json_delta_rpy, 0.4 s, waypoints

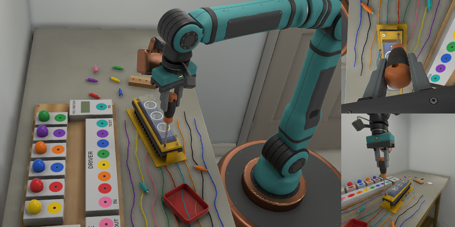R 579 202 225, 0 0 -100, 88 48 0, 30. Camera 772 1084 971, -17 -74 -65, -99 13 10

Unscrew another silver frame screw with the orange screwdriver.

{"arm": {"position": {"x": 1.4, "y": 0.6, "z": -1.2}, "rotation": {"roll": 0.0, "pitch": 0.2, "yaw": 57.0}, "grip": 0.19}}
